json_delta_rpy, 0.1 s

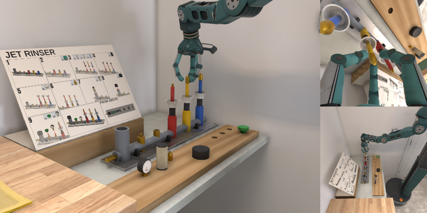R 649 10 200, -17 21 -96, -59 76 26, 29, tips 0 -23 153, 20 12 152, -20 11 153. Base. Camera -293 673 382, 84 -48 -25, -50 -87 0

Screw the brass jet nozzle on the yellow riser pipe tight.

{"arm": {"position": {"x": 0.6, "y": 0.4, "z": -0.5}, "rotation": {"roll": 0.2, "pitch": -0.3, "yaw": 12.6}}}
